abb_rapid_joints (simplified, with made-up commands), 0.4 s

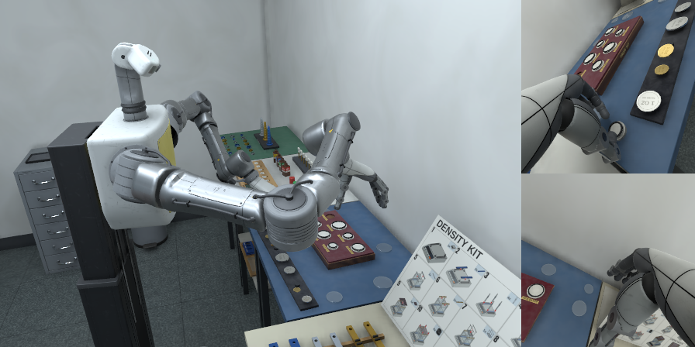R joints 72 50 -52 102 -125 87 -119, 647 -114 274, 0 0 -100, 100 0 0, 104, tips 9 -10 133, 25 112 135, 7 113 135, -11 113 131. L joints 25 85 -80 132 -8 -33 79, 419 299 30, 4 -3 -100, -89 46 -5, 12, tips 16 -31 123, 18 -71 123, 7 -47 80, -11 -44 71. Torso joints 776. Base. Camera 335 -1167 851, 4 91 -40, 100 -7 -6
T_ROB_R: MoveAbsJ [71.9,50.0,-51.8,102.3,-125.2,87.3,-118.9], v10, fine, tool0;
T_ROB_R: g_MoveTo 103.7;
T_ROB_R: Set_thumb [8.8,-10.0,133.1];
T_ROB_R: Set_index [24.9,112.2,134.9];
T_ROB_R: Set_middle [6.5,112.7,135.3];
T_ROB_R: Set_ring [-11.4,113.1,131.4];
T_ROB_L: MoveAbsJ [24.8,84.9,-79.8,132.3,-7.7,-33.3,79.5], v10, fine, tool0;
T_ROB_L: g_MoveTo 11.8;
T_ROB_L: Set_thumb [16.4,-30.8,122.6];
T_ROB_L: Set_index [18.1,-70.6,123.4];
T_ROB_L: Set_middle [6.9,-46.9,80.2];
T_ROB_L: Set_ring [-10.7,-43.6,71.1];
Set_torso [776.1];
Set_base [0.0,0.0,0.0];

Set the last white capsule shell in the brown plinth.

T_ROB_L: MoveAbsJ [23.3,82.8,-79.3,130.0,-9.3,-33.0,79.7], v50, fine, tool0;
T_ROB_L: g_MoveTo 11.7;
T_ROB_L: Set_thumb [16.5,-30.9,122.7];
T_ROB_L: Set_index [18.1,-69.8,123.0];
T_ROB_L: Set_middle [6.8,-47.1,80.8];
T_ROB_L: Set_ring [-10.7,-43.7,71.1];
Set_base [-0.1,0.0,0.0];
